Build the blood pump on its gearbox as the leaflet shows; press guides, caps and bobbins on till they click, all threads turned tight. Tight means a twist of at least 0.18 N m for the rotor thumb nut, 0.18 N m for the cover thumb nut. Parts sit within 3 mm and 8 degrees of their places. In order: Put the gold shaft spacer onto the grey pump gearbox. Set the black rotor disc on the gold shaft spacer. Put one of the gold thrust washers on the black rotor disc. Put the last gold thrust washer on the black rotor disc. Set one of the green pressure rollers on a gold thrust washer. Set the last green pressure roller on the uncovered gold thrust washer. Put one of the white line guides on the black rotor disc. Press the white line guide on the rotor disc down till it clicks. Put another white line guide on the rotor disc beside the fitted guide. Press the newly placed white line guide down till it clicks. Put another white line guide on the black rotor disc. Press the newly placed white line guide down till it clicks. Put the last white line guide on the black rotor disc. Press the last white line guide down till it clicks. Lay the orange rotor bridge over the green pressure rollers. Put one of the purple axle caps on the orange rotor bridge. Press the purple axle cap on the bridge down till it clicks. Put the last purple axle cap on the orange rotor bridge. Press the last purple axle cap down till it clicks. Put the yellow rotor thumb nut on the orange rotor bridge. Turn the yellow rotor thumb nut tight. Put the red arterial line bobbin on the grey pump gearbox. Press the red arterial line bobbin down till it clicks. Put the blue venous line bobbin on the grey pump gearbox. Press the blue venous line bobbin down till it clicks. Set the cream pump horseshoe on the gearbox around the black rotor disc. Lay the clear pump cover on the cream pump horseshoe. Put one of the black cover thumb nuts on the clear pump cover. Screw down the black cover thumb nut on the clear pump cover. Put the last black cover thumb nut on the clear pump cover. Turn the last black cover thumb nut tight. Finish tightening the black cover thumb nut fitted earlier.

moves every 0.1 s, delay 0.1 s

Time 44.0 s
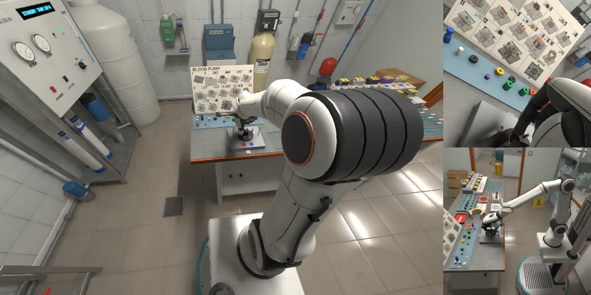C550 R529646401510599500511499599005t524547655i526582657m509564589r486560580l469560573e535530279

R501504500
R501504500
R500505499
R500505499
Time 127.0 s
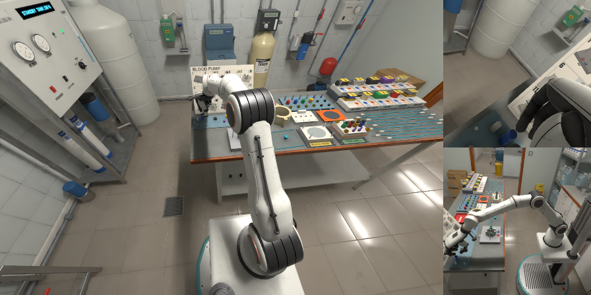C550 R469652445501600499459501591009t524545655i525589657m509561605r486557594l470555585e517556323

R492509504501504500500
R498509501
R501506500501500500500
hold
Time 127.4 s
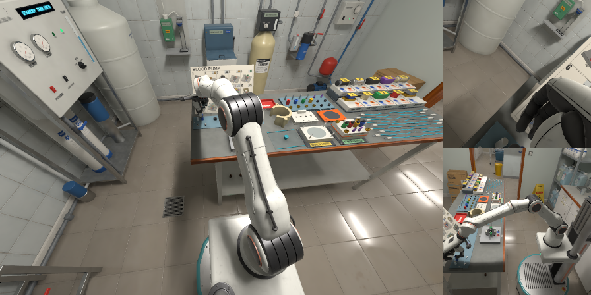C550 R464657448501600499466501594009t524545655i525589657m509561605r486557594l470555585e514560326

hold
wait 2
R502498499
hold
R502498500
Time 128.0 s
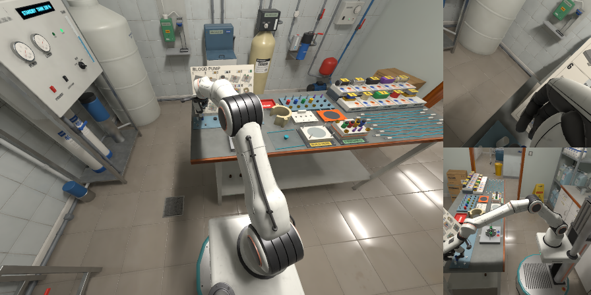C550 R464656448501600500466500594009t524545655i525589657m509561605r486557594l470555585e514560326

hold
hold
hold
R497504497
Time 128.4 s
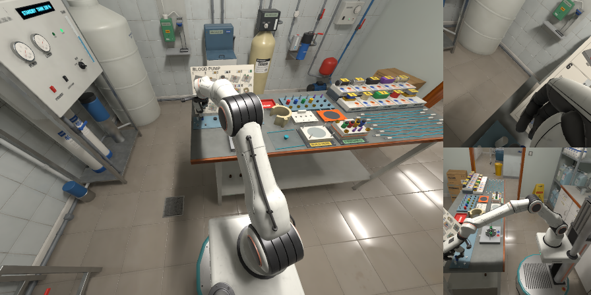C550 R464656448501600500466500594009t524545655i525589657m509561605r486557594l470555585e514560326

R494509496
R495511496
R497509498
R499507498500499501500
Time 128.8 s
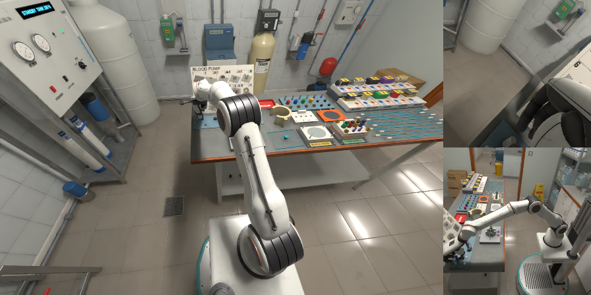C550 R462661447501600500466500594009t524545655i525589657m509561605r486557594l470555585e512561326

R500506499
hold
R501500499
hold
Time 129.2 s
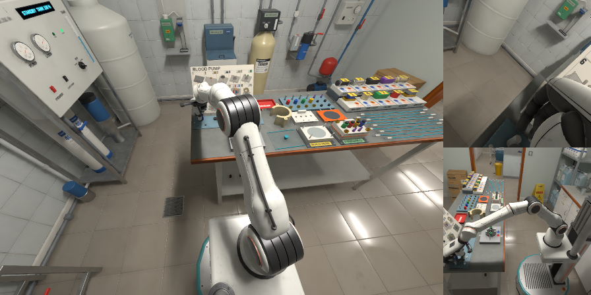C550 R461663447500600500465500594009t524545655i525589657m509561605r486557594l470555585e512562327

hold
Rt500502500i500497500
Rt500505500i501495500
Ri501495500
Ri501495500
Rt500502500i500495500
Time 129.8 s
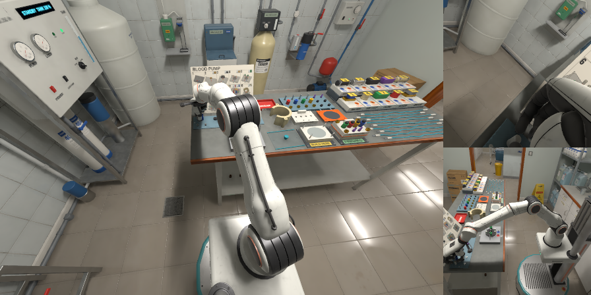C550 R461663447500600500465500594003t524549655i526585657m509561605r486557594l470555585e513562327

Rt500502500i500495500
Rt500503500i500494500
Rt500500499i500499499
Rt501502498i501497497m500500498r500500498l501500498
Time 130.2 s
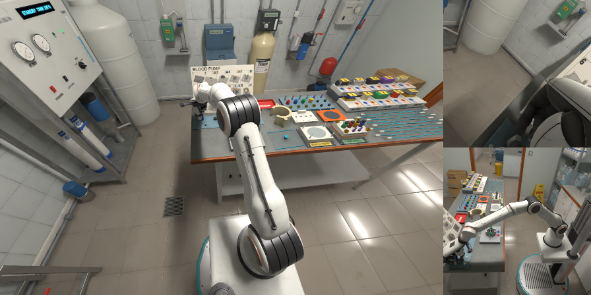C550 R461663447500600500465500594000t524550655i526581658m509561605r486557594l470555585e513562327

Rt501504497i501495496m500500495r500500496l501501496
Rt501505498r500500496
Ri501495498m500500495r500500496l501501496
Rt501505498m500500496r500500496l501501496
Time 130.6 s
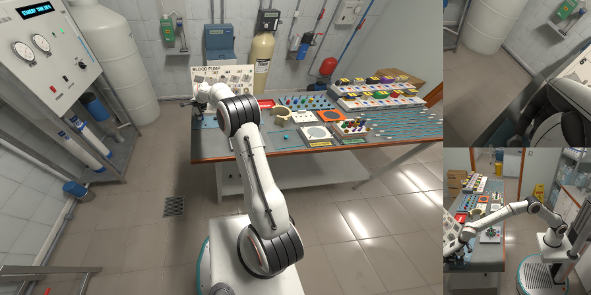C550 R461663447500600500465500594000t525550654i526580656m509562601r486557591l470556581e513562327

Rm500500496r500500496
Rm500500496r500501496l500501497
R501496499m500500496r499501496l500501497
R503483498t500505499m500500496r499501496l500501497
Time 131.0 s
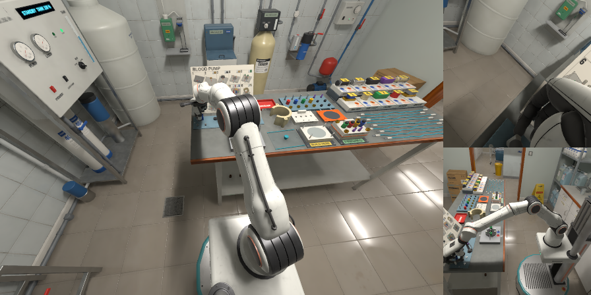C550 R461663447500600500465500594000t525551654i526580656m509562595r487557585l470558577e513562327

R506467497m500500496r499501496l500501497
R515458493
R525458488500499500500m500501497r500502498l500501498
R533469485500493500500
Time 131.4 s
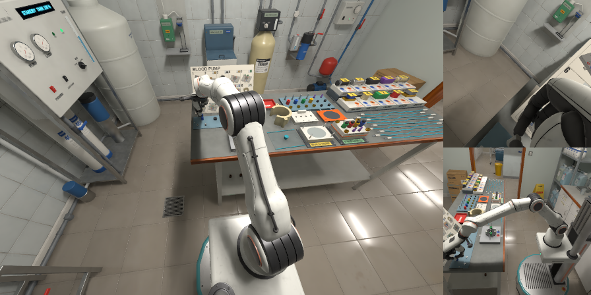C550 R464651446500600500465500594000t524551654i526580656m509562591r486558581l469559573e515557323

R537482483499486500500t501505498m500502498r500502499
R543492481499484500500
R548495478499485500500r499502499
R551497476499486500500
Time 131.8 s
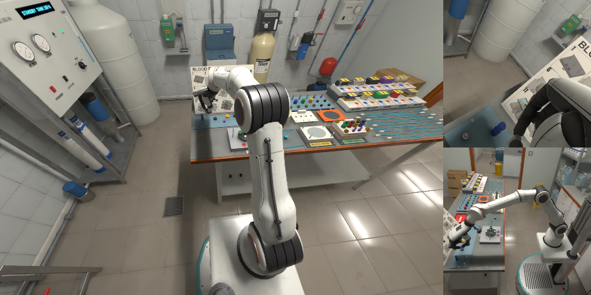C550 R483642438501600501448499585000t524551654i526580656m509564589r486560580l469559572e527546313

R552498476499486500500
R551498477498486500500
R551498477498486500500
R552498476498486500500
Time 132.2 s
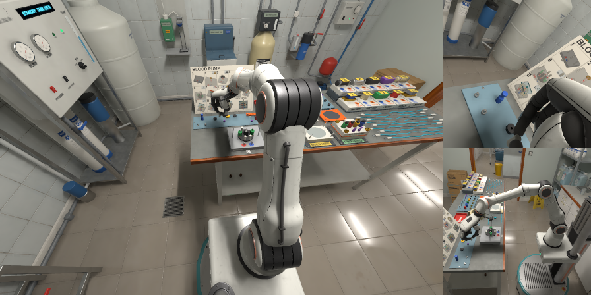C550 R504641428501600501431500572000t524551654i526580656m509564589r485561580l469560572e536542308

R552498476499486500500
R551498477499486500500
R550499477498487500500
R545502479498487500500
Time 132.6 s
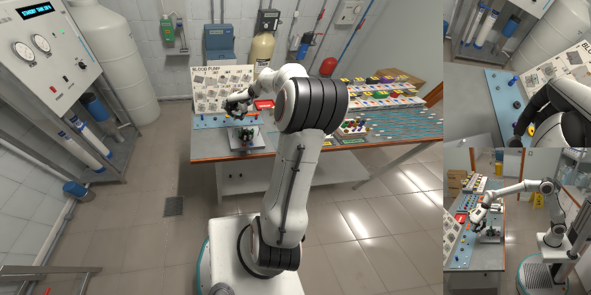C550 R526639418500600502417499556000t524551654i526580656m509564589r485561580l469560572e544540305

R536505483498489500500
R524513489498493499500
R513517494
R504513497
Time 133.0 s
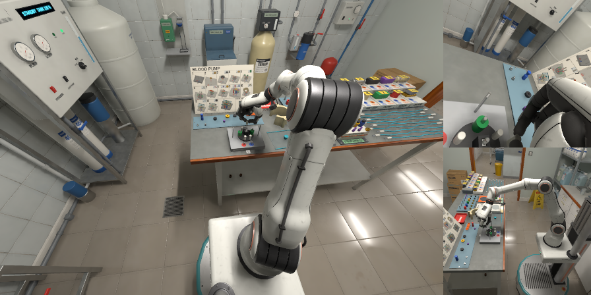C550 R540643412500600501411499545000t524551654i526580656m509564589r485561580l469560572e548542307

hold
hold
R501499499
hold
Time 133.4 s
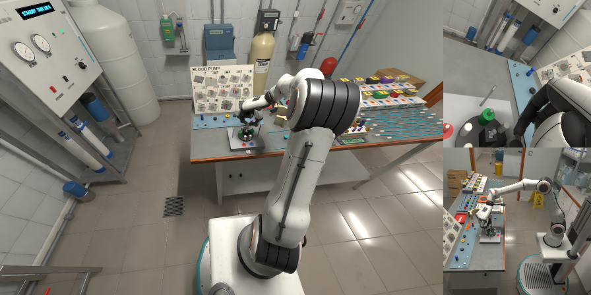C550 R540645411500600500411500545000t524551654i526580656m509564589r485561580l469560572e548542308

R500501500
R498503501
R498504500499500500500
R499504499
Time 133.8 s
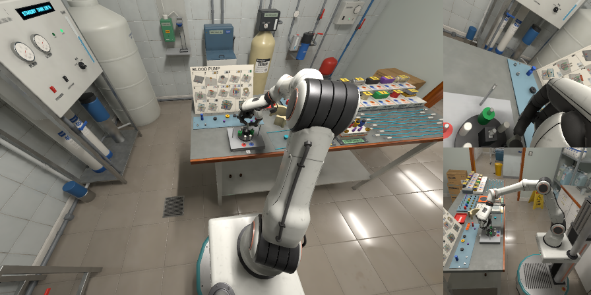C550 R540647412500600499411501545000t524551654i526580656m509564589r485561580l469560572e548543309

R500504499
R500504499
R500504499
R500505499
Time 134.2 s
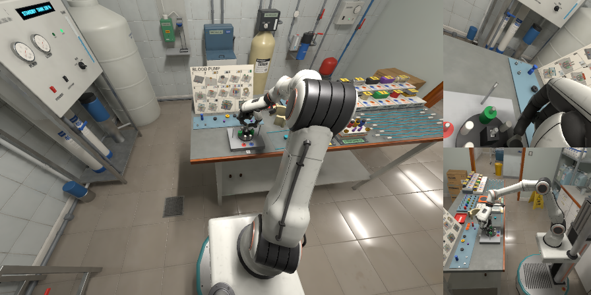C550 R540648412500600499411501545000t525551654i526580656m509564589r485561580l469560572e549543310

R500499499
hold
hold
hold
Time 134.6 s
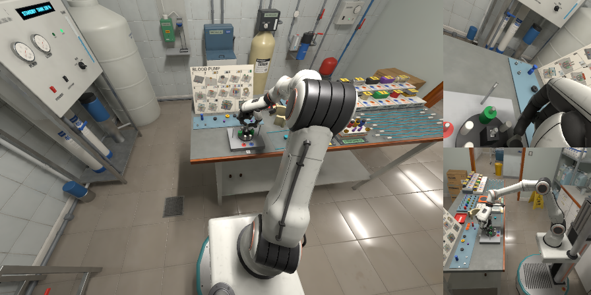C550 R540648412500600499411501545000t525551654i526580656m509564589r485561580l469560572e549543309

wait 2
R500499499
R500498499
R500497499
R500497499500500501500
R500498500500500502500
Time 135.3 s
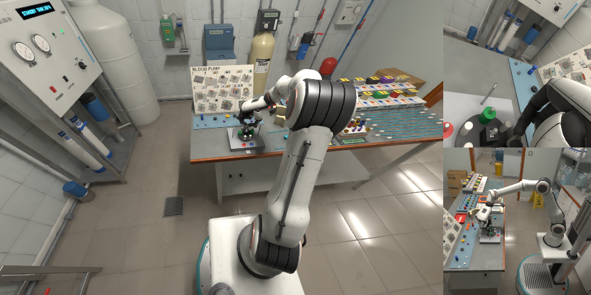C550 R540648412500600499411500545000t525551654i526580656m509564589r485561580l469560572e549543309

R500501500
R500504499
R500505499
R500505499
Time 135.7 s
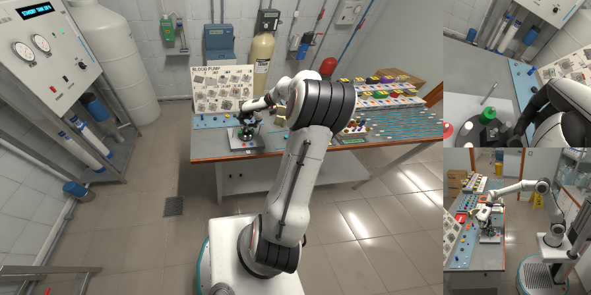C550 R540649412499600499411499545000t525551654i526580656m509564589r485561580l469560572e549544310

R500504499
R500503499
R500502499
hold
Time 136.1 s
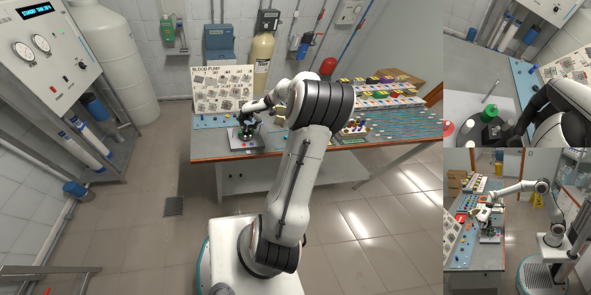C550 R540651412499600499411499545000t525551654i526580656m509564589r485561580l469560572e549544311

hold
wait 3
R499499499
hold
hold
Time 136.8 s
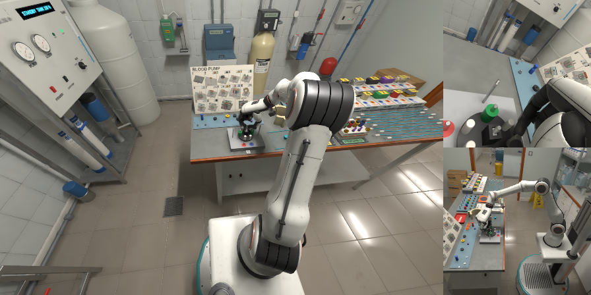C550 R539651412499600499411499545000t525551654i526580656m509564589r485561580l469560572e549544311

hold
Rt501503499i500497499
R500498499t500501500i500499500
Rt500499500i500501500
Rt500498500i500502500
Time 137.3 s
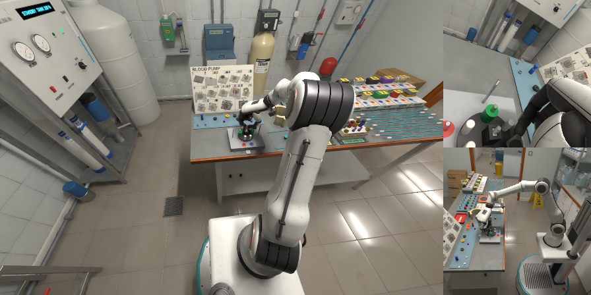C550 R539651412499600499411499545000t525551654i526580657m509564589r485561580l469560572e549544311

R500498499t500498499i500502499
R500497498t500498500
Rt500499500
Rt500501500i500502500m500498507r501497504l501497504
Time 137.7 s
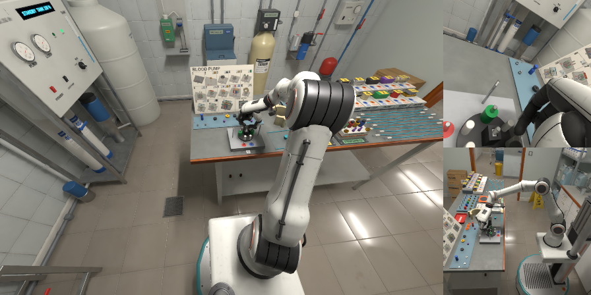C550 R539650412499600499411499545003t524548654i526582656m509564589r485561580l469560572e549544310

Rt500501500m500499508r501496506l500498504
Ri499502500m500501510r500499507l501497508
Rt500503501i500498501m500500511r500499511l501498509
Rt500505501i500496501
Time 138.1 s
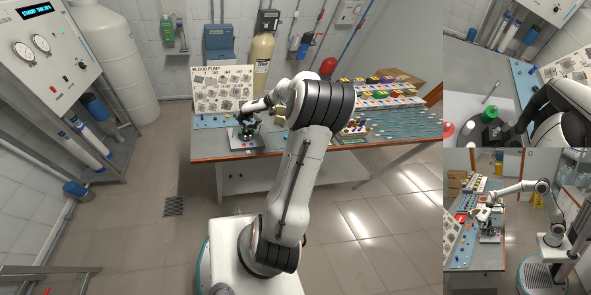C550 R539650412499600499411499545003t525549654i526584656m509563597r486558585l469557577e549544310

hold
Rt500504500i501494500
Rt500504500i501494500
Rt500498499i500498499
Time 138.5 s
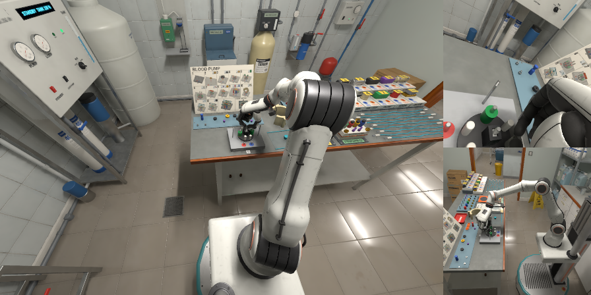C550 R539650412499600499411499545000t525553655i526580658m509562605r486557594l470555584e549544310

R499502499t501509495i501491494m500500498r500500498l500501499
R499505498t502519489i503483488m500500495r500500496l501501497
R500507497t504527484i505477484r500500496l501501496
R499509496m500500495r500500496l501501496
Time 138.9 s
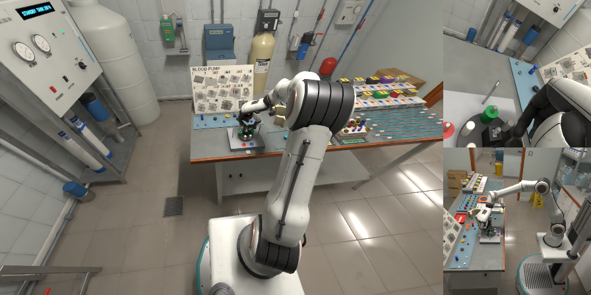C550 R539651412499600499411499545000t524552655i529579657m509562602r486557591l470556582e549544310

R499511495m500500496r500500496l501501496
R499513495t506527485i504476484m500500496r500500496
R499515495i505476485m500500496r499501496l500501497
R499516495m500500496r499501496l500500497
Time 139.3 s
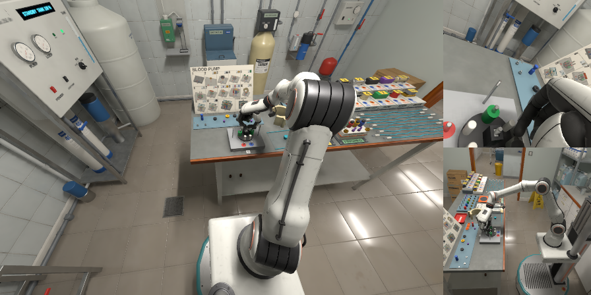C550 R539651412498600500411499545000t521553654i526579656m509562596r486557586l471557578e549544310

Rm500500496r500501496l500501497
R499516495m500500496r500501496l500501497
hold
Rm500501497r499502498l500501498
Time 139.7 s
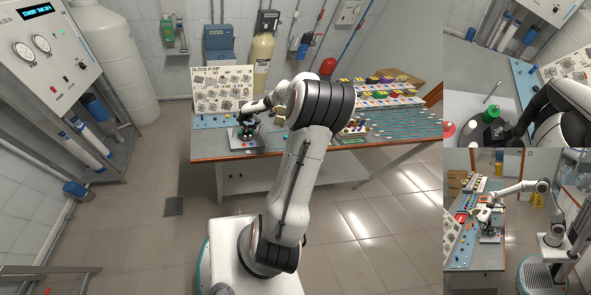C550 R539651412498600500411499545000t521552654i526579656m509562592r486558582l470558574e549544311

R499517495
hold
Rm500501500r500502499
hold
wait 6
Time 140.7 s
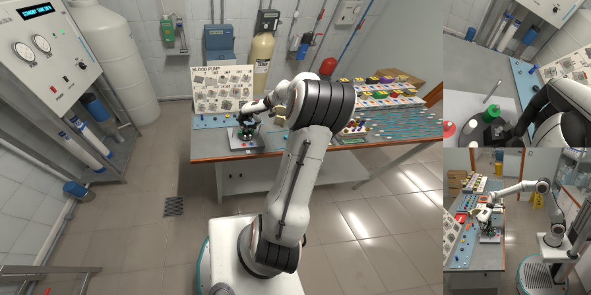C550 R539651412498600500411499545000t521552654i526579656m509564589r486561580l469559572e549544311

R500500500499500500500t504514494i503487494
Rt500501500i500499500
R500500499t500499499i500501499
R500498498t499498499i499502499
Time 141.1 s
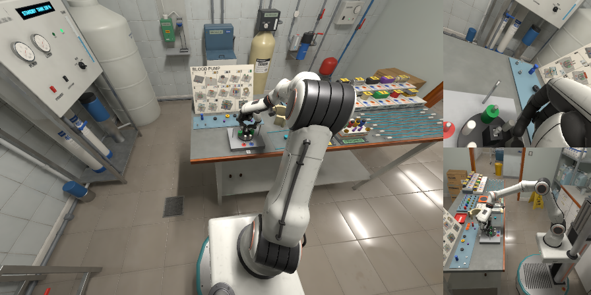C550 R539651411498600499411499545000t521552654i527579656m509564589r486561580l469559572e549544310

Rt500497500i500503500
Rt501494500i499507500m500499504r500499502l500499502
Rt502496501i499506501m500498509r500500505l501496504
Rm500497511r500497508l501497507
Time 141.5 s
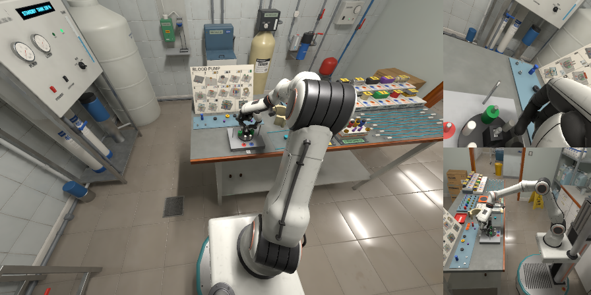C550 R539651411498600499411499545004t522548654i526584656m509563591r486560581l469559573e549544310

R501497499t502499501i499502501m500499510r500499504l501499504
R501485501t502495500i499505500m499500507r500496506l500500503
R502475504500501500500m500500503r500498507l500500502
R504481512500508500500m500501503
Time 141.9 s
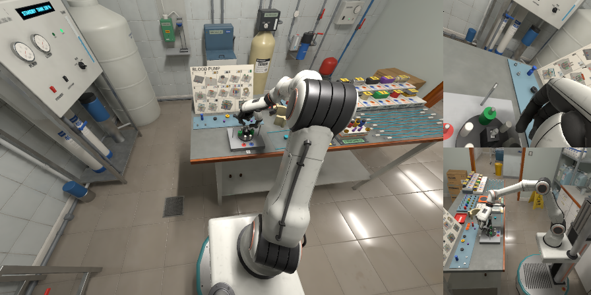C550 R540645412498600499411499546011t524543655i525590657m509561604r486557590l469556579e549543309

R507497521500514500500r500500503l501500502
R509506527500517499500r500501501l501500502
R509508530500519499500l501500502
R509508530501519499500l500500503
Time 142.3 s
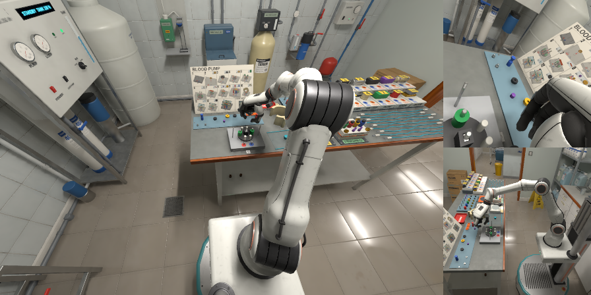C550 R543646424499600498425500567014t524542654i524592657m509562605r486557594l470556582e549545312

R510508530502518499500
R510508531502519499500
R509508531502519499500
R509508531502519499500
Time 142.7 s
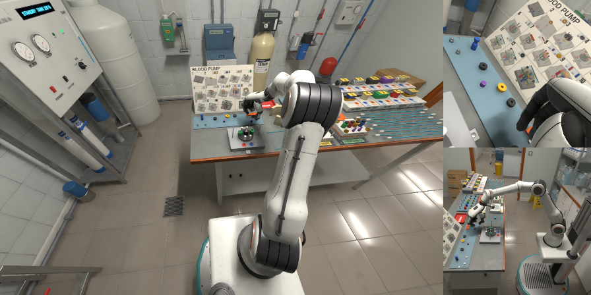C550 R548649437499600498447501585014t524542654i524592657m509562605r486557594l469556584e549549318

R509507530502519499500
R509507530501519499500
R509508530501518498500
R508508527502517498500
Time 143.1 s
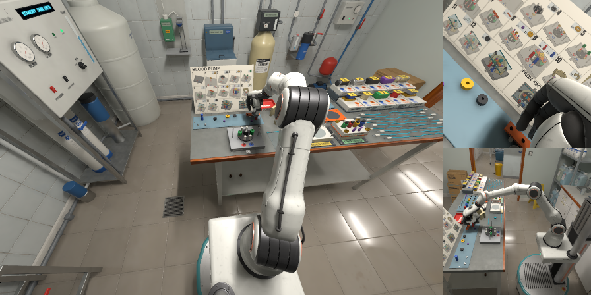C550 R552653451500600498473502596014t524542654i524592657m509562605r486557594l469556584e548555324

R506507522502516499500
R504509516502511499500
R502512510
R501509504501501499500
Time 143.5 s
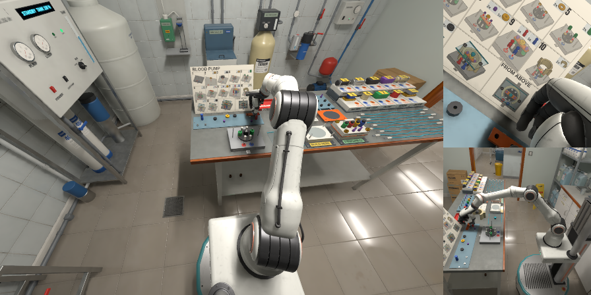C550 R554657458500600499488501599014t524542654i524592657m509562605r486557594l469556584e547560329

hold
hold
R500506499
R500513500501500500500
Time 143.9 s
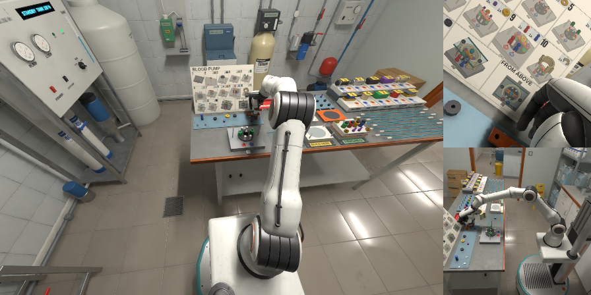C550 R554658459501600500489500599014t524542654i524592657m509562605r486557594l469556584e547560329

R499514500
R500510499
hold
R500501499
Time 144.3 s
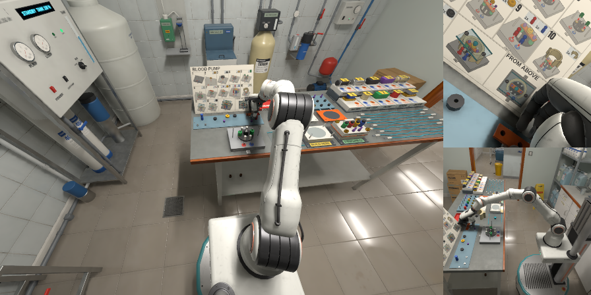C550 R554664459500600500489500599014t524542654i524592657m509562605r486557594l469556584e548562331

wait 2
Rt500505500i501495500
hold
Ri501495500
Rt500502500i500495500
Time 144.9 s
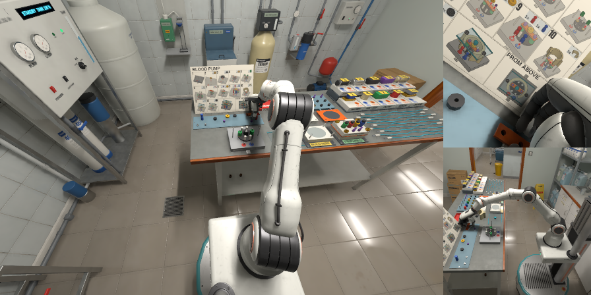C550 R554664459500600500489500599008t525546654i525588657m509562605r486557594l469556584e548562331

Rt500502500i500495500
Rt500498500i500499500
Rt500500499i500498498m500500499r500500499
R500499499t500503498i501496497m500499495r500500496l501500497
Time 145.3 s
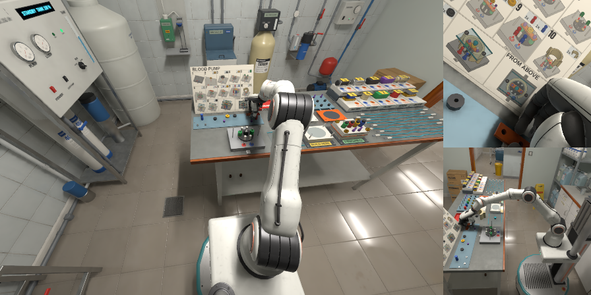C550 R554664459500600500489500599006t524546655i525585657m509562605r486557594l469556584e548562331

Rt500505498i501494498l501501496
Rm500500495r500500496
Rm500500495r500500496l501501496
Ri501495498r500500496
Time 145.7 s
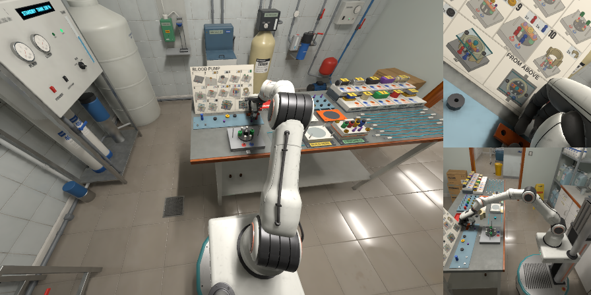C550 R554664459500600500489500599007t524545655i525584657m509562600r486557589l470557580e548562331

Rm500500496r500501496l500501497
R500492498m500500496r500501496l500501497
R499479497
R497468491m500500496r499501496l500501497
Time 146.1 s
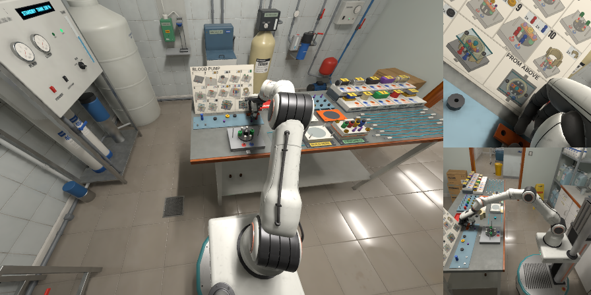C550 R554662459500600500489500599007t524545655i526584657m509562594r486558584l470558576e547560329

R494463480
R490468468t501505498m500501497r499501497l500501497
R486478460500499500500
R484487455499498500500m500502498r500502498
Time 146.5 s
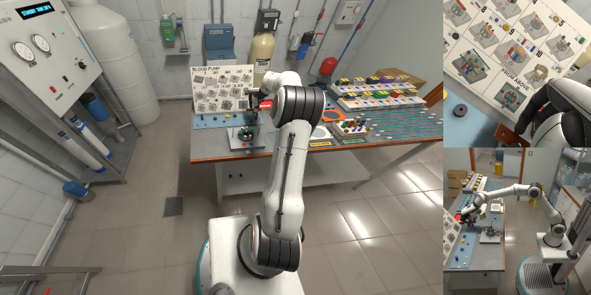C550 R551648449501600501489499599007t524545655i526584657m509562590r486559581l469559573e545548316

R484490452
R484492452
R484492452498499500500
R484492453498498500500
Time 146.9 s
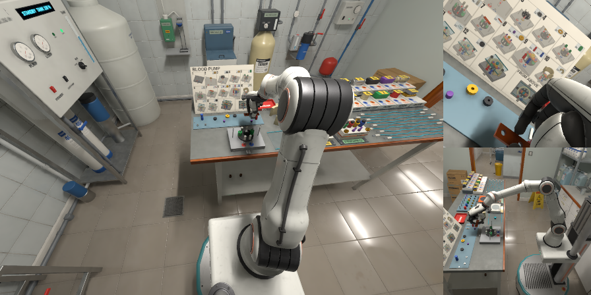C550 R544643429501600502487498599008t524545655i526584657m509564589r486560580l469559572e541537298

R484493453
R485493454
R486493459499499500500
R490498468
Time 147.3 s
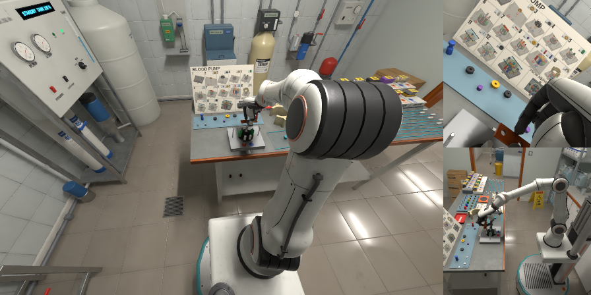C550 R537640409501600502486498599008t524545655i526584657m509564589r486560580l469559572e538531280

R494506480498499500500
R497509490
hold
hold
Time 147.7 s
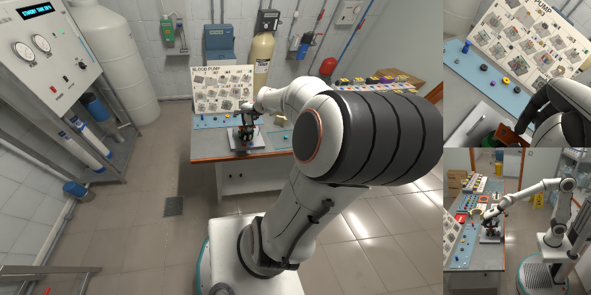C550 R535642402501600501485499599008t524545655i526584657m509564589r486560580l469559572e538530277

hold
hold
R500500499500499499500
R499501499502498498500
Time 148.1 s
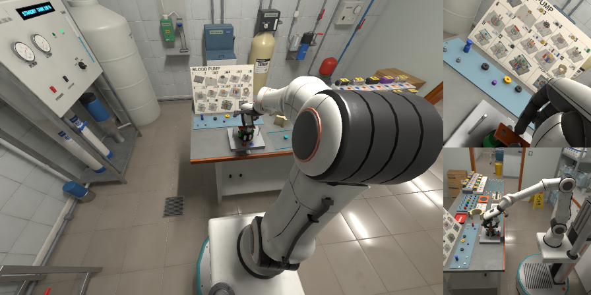C550 R535642402501600501485500599008t524545655i526584657m509564589r486560580l469559572e538530277

R499502499503498497500
R499502499503499496500
R500503499503500497500
R500504499
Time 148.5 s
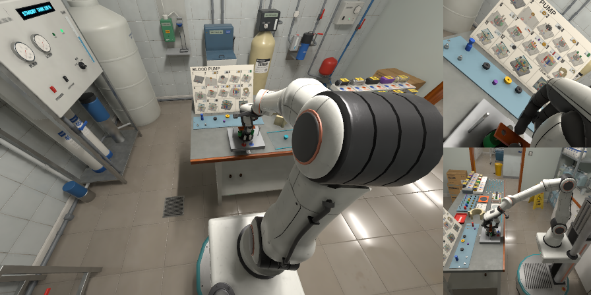C550 R535643402506600504482497598008t524545655i526584657m509564589r486560580l469559572e537530276

R500504499
R500504499
R500505499
R501505499
